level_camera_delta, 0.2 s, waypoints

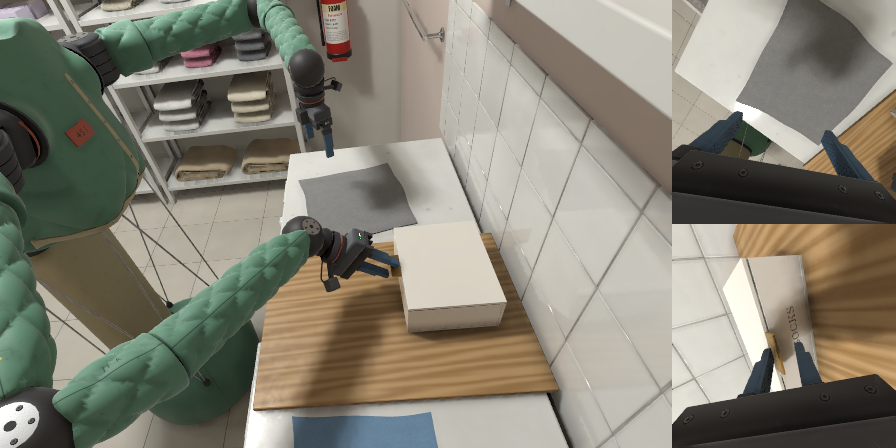R 39 668 544, 82 57 1, -57 82 -1, 30. L -112 565 918, 0 100 0, 48 0 -88, 110. Camera 750, -8 69 72, 99 12 0

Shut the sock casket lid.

R496499500 L500500500
